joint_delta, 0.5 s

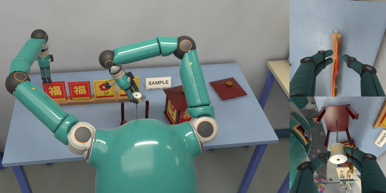R joints 162 30 -89 97 136 -107 97, 312 4 255, -2 -47 -88, 100 -3 0, 29, tips 0 -24 145, 12 22 146, -12 23 147. L joints 141 81 -109 72 -67 91 16, 581 406 173, 1 0 -100, 100 0 1, 24, tips 0 21 145, 12 -20 147, -12 -20 147. Torso joints 361. Base. Camera -735 136 1241, 72 -12 -68, -13 -99 3

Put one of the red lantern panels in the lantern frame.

R499513491537487547512485t500526489i500481493m500478492 L472509496529494461510481t500490500i500511500m500511500 B500500500
